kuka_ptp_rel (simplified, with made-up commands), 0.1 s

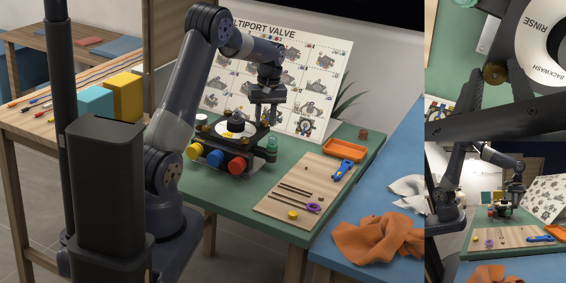R joints 19 37 74 0 69 134, 530 -163 122, 0 0 -100, -45 89 0, 33. Torso joints 479. Base. Camera -966 -470 870, 84 27 -48, 32 -95 4

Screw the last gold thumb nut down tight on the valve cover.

PTP_REL {A1 0.16, A2 0.22, A3 -0.32, A4 0.40, A5 0.37, A6 -12.80}
